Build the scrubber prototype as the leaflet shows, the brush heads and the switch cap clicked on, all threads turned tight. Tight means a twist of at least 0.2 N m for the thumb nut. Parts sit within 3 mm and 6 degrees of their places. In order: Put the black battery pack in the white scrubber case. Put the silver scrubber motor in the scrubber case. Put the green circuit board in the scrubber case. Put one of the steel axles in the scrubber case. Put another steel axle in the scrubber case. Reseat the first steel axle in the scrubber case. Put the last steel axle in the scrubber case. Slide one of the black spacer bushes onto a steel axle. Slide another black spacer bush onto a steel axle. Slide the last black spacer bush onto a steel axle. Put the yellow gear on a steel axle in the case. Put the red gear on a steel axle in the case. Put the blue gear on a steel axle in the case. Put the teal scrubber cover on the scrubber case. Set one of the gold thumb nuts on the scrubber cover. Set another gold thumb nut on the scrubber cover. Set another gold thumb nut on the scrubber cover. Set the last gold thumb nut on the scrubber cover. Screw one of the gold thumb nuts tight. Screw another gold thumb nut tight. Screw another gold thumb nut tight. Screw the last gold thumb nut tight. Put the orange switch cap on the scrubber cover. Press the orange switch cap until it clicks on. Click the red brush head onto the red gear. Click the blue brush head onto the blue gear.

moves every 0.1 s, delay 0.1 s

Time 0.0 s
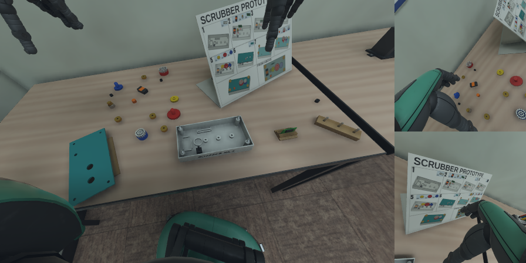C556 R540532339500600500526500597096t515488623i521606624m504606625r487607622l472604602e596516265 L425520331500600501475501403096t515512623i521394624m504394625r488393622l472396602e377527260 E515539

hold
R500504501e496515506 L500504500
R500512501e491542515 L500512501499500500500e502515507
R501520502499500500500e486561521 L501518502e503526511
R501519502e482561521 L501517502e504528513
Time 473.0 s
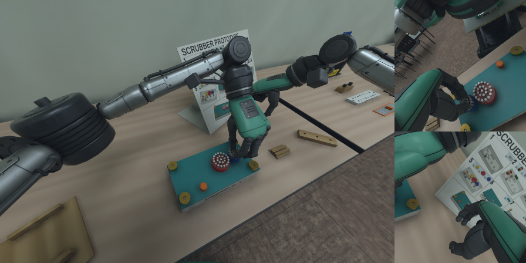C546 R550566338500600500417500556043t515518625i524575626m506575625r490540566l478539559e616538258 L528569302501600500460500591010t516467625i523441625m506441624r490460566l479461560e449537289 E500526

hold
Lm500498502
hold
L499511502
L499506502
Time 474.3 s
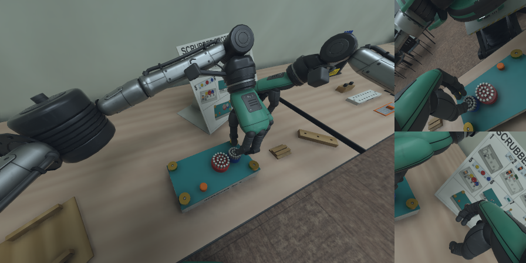C546 R550566338500600500417500556043t515518625i524575626m506575625r490540566l478539559e616538258 L528565302500600500459500591011t515466624i523440625m506440626r490460566l479461560e450535289 E500526

R507490496t500498500i500502500m500503500 L495489497t500503500i500498500m500498500e495493501
R514478492t500492500i500508500m500508500 L489477494t500508500i500492500m500492500e487483501
R522466487t500487500i500513500m500513500 L480466488t500513500i500487500m500487500e477477500
R526461484t500489500i500511500 L473462484t500516500i500484500m500484500e472478499
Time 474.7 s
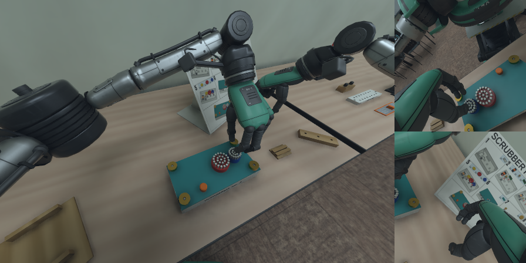C546 R554560336500600500417500556053t515513625i524581626m506581625r490540566l478539559e617536256 L525559300500600501459500591021t515471624i523435625m506435626r490460566l479461560e447532289 E500526

R526460484m500506500 L471462483t500518500i500483500m500483500e469475497
R524463486 L472465484t500517500i500484500m500484500e473478496
R520470489 L478472487e481485496
R515478491 L485480491e488492497
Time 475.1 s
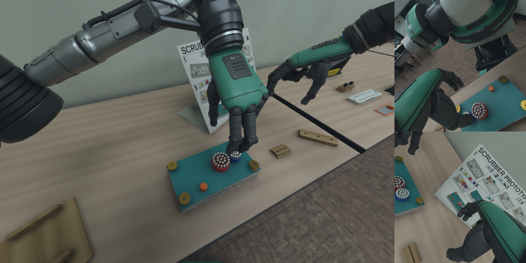C546 R565544329500600500417500556070t515505625i524589626m506589625r490540566l478539559e621531250 L513543293500600501459499591064t515492625i523413626m506414626r490460566l479461560e435522288 E500526

R508489495 L492489495
hold
hold
hold
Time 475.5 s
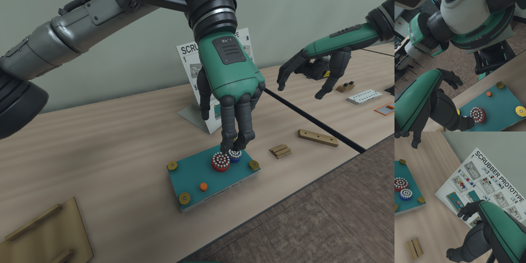C546 R568539327500600500417500556070t515504625i524589626m506589625r490540566l478539559e621529249 L510539291500600501459500591070t515496625i523411625m506411626r490460566l479461560e432520287 E500526

hold
hold
hold
hold
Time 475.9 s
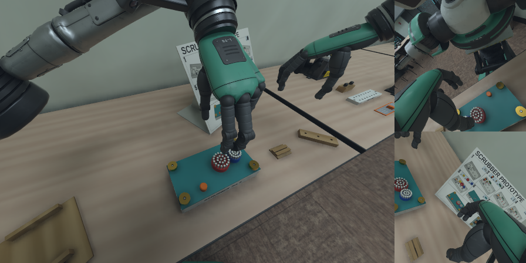C546 R568539328500600500417500556070t515504625i524589626m506589625r490540566l478539559e621530249 L510539292500600500459500591070t515496625i523411625m506411626r490460566l479461560e432520287 E500526

hold
hold
hold
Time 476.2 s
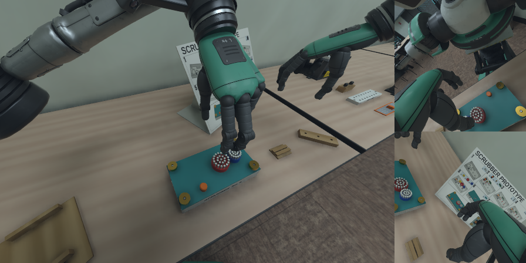C546 R568540328500600500417500556070t515504625i524589626m506589625r490540566l478539559e621530249 L510539292500600500459500591070t515496625i523411625m506411626r490460566l479461560e432520287 E500526

hold
hold
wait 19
R500499500
done
